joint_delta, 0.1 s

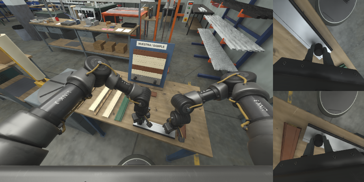R joints 81 31 -118 131 -69 -27 168, 333 -219 38, 0 0 -100, -33 94 0, 28. L joints 89 -11 -122 97 -59 -5 -144, 395 -29 37, 0 0 -100, -33 94 0, 28. Torso joints 826. Base. Head 0 49. Camera 128 0 679, 66 0 -75, 0 -100 0

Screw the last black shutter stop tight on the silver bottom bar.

R500501500500500500504472 L500500499500501501495472 B500500500
